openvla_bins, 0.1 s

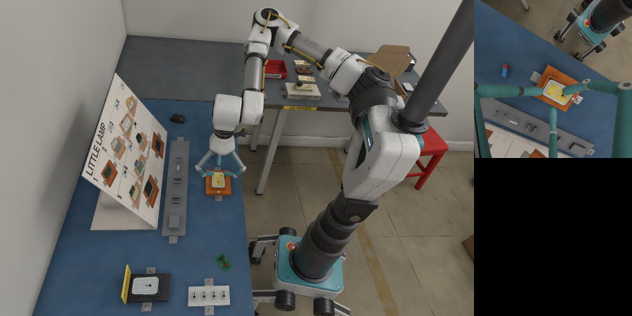R -64 59 1057, -12 66 74, 6 75 -66, 40, tips 0 -27 168, 23 13 168, -23 13 168. Base. Camera 864, 12 -66 -74

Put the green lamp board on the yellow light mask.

128 128 128 128 128 128 59 128 128 128 128 128 128 128 128 128 128 128 128
